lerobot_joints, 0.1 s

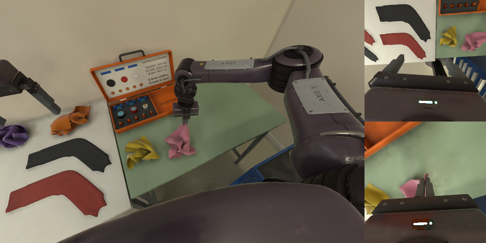R joints 90 31 -106 87 -73 1 -23, 512 -145 70, 0 0 -100, -18 -98 0, 3. L joints 164 40 -147 110 -78 47 -42, 427 281 376, 0 0 -100, 2 -100 0, 110. Torso joints 739. Base. Head -16 54. Camera 126 -19 640, 56 -16 -81, -27 -96 0
{"right_j1.pos": 90.3, "right_j2.pos": 30.9, "right_j3.pos": -106.5, "right_j4.pos": 87.4, "right_j5.pos": -73.4, "right_j6.pos": 0.7, "right_j7.pos": -23.1, "right_grip.pos": 2, "left_j1.pos": 164.1, "left_j2.pos": 40.1, "left_j3.pos": -146.6, "left_j4.pos": 109.5, "left_j5.pos": -77.9, "left_j6.pos": 47.2, "left_j7.pos": -41.8, "left_grip.pos": 100, "t1.pos": 739.5, "forward.pos": 0.0, "left.pos": 0.0, "turn_left.pos": 0.0, "pan.pos": -15.9, "tilt.pos": 54.4}

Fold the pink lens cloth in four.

{"right_j1.pos": 98.0, "right_j2.pos": 31.2, "right_j3.pos": -111.1, "right_j4.pos": 91.2, "right_j5.pos": -72.7, "right_j6.pos": 6.3, "right_j7.pos": -16.5, "right_grip.pos": 0, "left_j1.pos": 164.3, "left_j2.pos": 39.8, "left_j3.pos": -146.5, "left_j4.pos": 109.1, "left_j5.pos": -78.2, "left_j6.pos": 47.6, "left_j7.pos": -42.1, "left_grip.pos": 100, "t1.pos": 736.8, "forward.pos": 0.0, "left.pos": 0.0, "turn_left.pos": 0.0, "pan.pos": -16.0, "tilt.pos": 54.4}
